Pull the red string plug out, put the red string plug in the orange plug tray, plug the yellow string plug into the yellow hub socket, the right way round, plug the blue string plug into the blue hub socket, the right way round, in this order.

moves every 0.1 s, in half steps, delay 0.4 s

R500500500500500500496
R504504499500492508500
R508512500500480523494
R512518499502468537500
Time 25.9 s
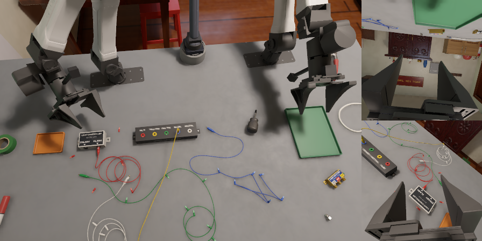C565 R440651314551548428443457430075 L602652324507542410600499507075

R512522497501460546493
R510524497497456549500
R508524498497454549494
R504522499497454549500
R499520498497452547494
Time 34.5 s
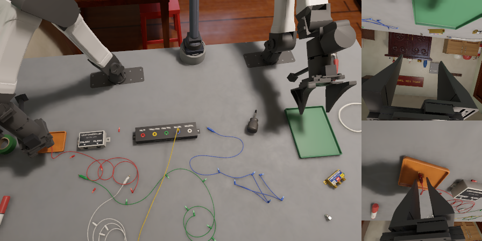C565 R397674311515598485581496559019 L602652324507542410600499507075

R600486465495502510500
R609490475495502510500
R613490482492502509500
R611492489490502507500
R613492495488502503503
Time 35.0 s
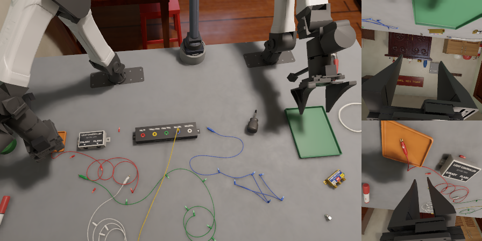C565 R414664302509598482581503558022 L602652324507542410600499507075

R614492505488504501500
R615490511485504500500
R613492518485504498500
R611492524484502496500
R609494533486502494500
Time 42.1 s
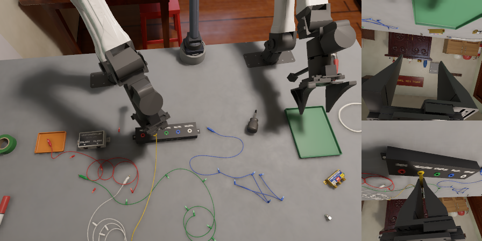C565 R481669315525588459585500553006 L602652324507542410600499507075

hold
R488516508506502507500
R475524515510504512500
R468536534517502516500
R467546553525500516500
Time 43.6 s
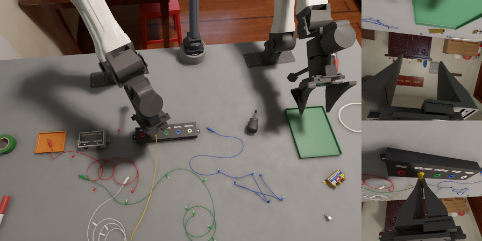C565 R481670315526588461584499554006 L602652324507542410600499507075

R433582594544500531500
R427586602547500532500
R426586604
R426586606547500532500
hold
hold
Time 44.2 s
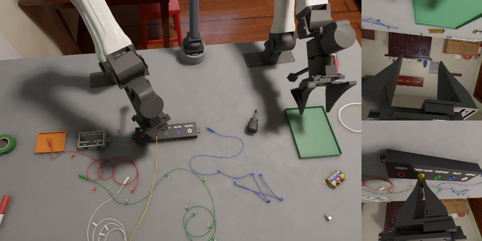C565 R480672315524589461585501553006 L602652324507542410600499507075

R441568585539500526500
R457552567531500520500
R467540545523500514500
R482522524510500507500
R493510512505500505500
R499502504501498502516
R501500504
hold
R499500502500500500500
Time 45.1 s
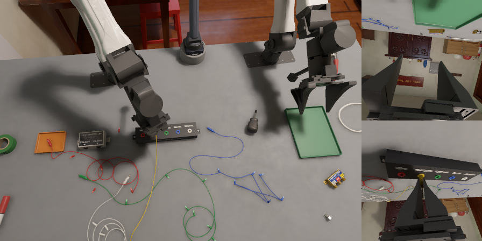C565 R481671315525588460585500553006 L602652324507542410600499507075

R499498502500500500500
R495482505
R493460510498500501500
R492436515
R499424511494502500503
R524436497494500500500
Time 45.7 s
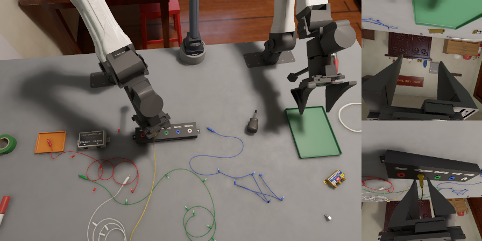C565 R481671315526588460584500554022 L602652324507542410600499507075

R553458481
R581484464496498499500
R602502458493498498503
R618516462491496498500
R620522470493496496500
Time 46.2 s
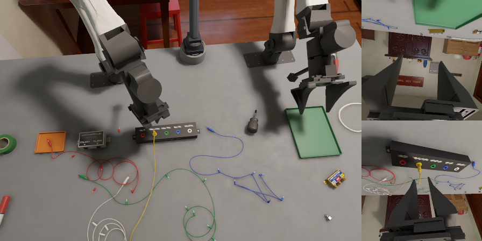C565 R483659317526587459584501554025 L602652324507542410600499507075

R621530478493498496500
R616540483493498496500
R612552493493498496500
R600558500495498495500
R580552504495498495500
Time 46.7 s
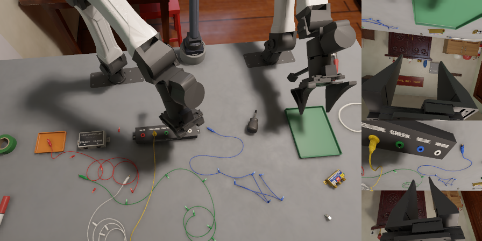C565 R507661309529585456582501557028 L602652324507542410600499507075

R559538504
R537520500
hold
hold
hold
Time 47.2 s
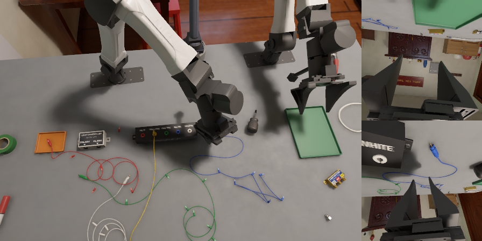C565 R529674309532583454581501558028 L602652324507542410600499507075

R490490524503484503500
R469478551506466507500
R454472571509456508500
R454472571510456507500
R471486552507464502500
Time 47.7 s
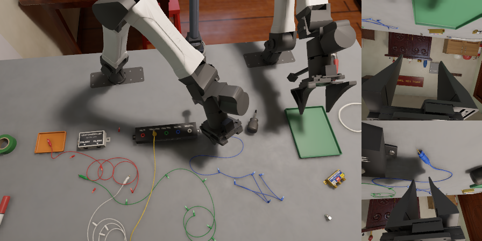C565 R532675310532583454581502559028 L602652324507542410600499507075

R487504533504474499500
R495524520502486501500
R501532510503494503500
R504526505
hold
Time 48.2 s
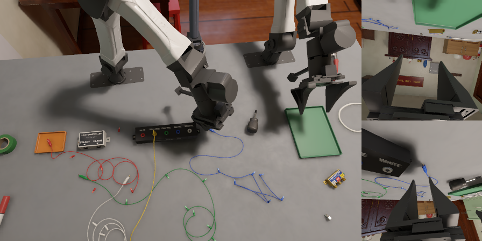C565 R524672322540587471558501581028 L602652324507542410600499507075

hold
hold
R511518503502498501493
R521524500502500499491
R523524500
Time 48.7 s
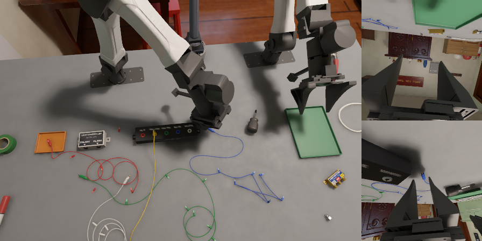C565 R524675323540588472556501583028 L602652324507542410600499507075

R522516496501500496500
R519508494
R519508493498500494481
hold
hold
